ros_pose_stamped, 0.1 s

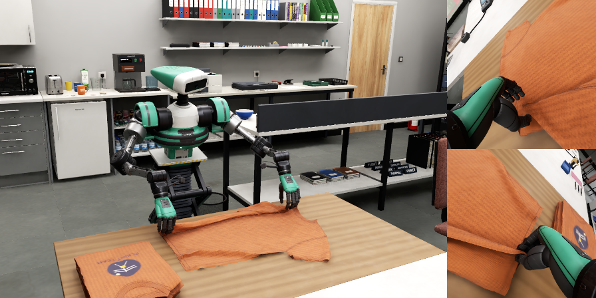R 657 -284 45, -17 0 -99, 98 7 -17, 0, tips 14 38 125, 22 51 126, 3 51 126, -12 46 122, -27 49 109. L 636 289 52, -14 2 -99, -99 5 14, 43, tips 15 -18 124, 21 -76 125, 4 -76 125, -12 -77 122, -27 -79 110. Base. Camera 2192 -777 819, -87 42 -26, 43 90 1
right_pose: {position: {x: 0.6573, y: -0.2836, z: 0.0445}, orientation: {x: -0.680, y: -0.728, z: 0.058, w: 0.060}}
right_gripper: {position: 0.0000}
right_thumb: {thumb_x: 0.0145, thumb_y: 0.0383, thumb_z: 0.1251}
right_index: {index_x: 0.0221, index_y: 0.0508, index_z: 0.1259}
right_middle: {middle_x: 0.0033, middle_y: 0.0512, middle_z: 0.1265}
right_ring: {ring_x: -0.0123, ring_y: 0.0464, ring_z: 0.1219}
right_little: {little_x: -0.0272, little_y: 0.0492, little_z: 0.1093}
left_pose: {position: {x: 0.6363, y: 0.2888, z: 0.0522}, orientation: {x: 0.687, y: -0.723, z: -0.056, w: 0.046}}
left_gripper: {position: 0.0428}
left_thumb: {thumb_x: 0.0150, thumb_y: -0.0180, thumb_z: 0.1242}
left_index: {index_x: 0.0209, index_y: -0.0758, index_z: 0.1249}
left_middle: {middle_x: 0.0037, middle_y: -0.0759, middle_z: 0.1252}
left_ring: {ring_x: -0.0125, ring_y: -0.0766, ring_z: 0.1216}
left_little: {little_x: -0.0273, little_y: -0.0789, little_z: 0.1095}
base: {forward: 0.0000, left: 0.0000, turn_left: 0.000}

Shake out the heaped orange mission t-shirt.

right_pose: {position: {x: 0.6574, y: -0.2837, z: 0.0444}, orientation: {x: -0.680, y: -0.728, z: 0.058, w: 0.060}}
right_thumb: {thumb_x: 0.0200, thumb_y: 0.0777, thumb_z: 0.1038}
right_index: {index_x: 0.0187, index_y: 0.0274, index_z: 0.1140}
right_middle: {middle_x: 0.0049, middle_y: 0.0389, middle_z: 0.1196}
right_little: {little_x: -0.0271, little_y: 0.0495, little_z: 0.1093}
left_pose: {position: {x: 0.6360, y: 0.2917, z: 0.0761}, orientation: {x: 0.697, y: -0.715, z: -0.042, w: 0.035}}
left_gripper: {position: 0.0433}
left_thumb: {thumb_x: 0.0151, thumb_y: -0.0178, thumb_z: 0.1242}
left_index: {index_x: 0.0209, index_y: -0.0759, index_z: 0.1249}
left_middle: {middle_x: 0.0038, middle_y: -0.0761, middle_z: 0.1252}
left_ring: {ring_x: -0.0124, ring_y: -0.0768, ring_z: 0.1215}
left_little: {little_x: -0.0272, little_y: -0.0791, little_z: 0.1095}
base: {forward: -0.0002, left: 0.0000, turn_left: 0.000}
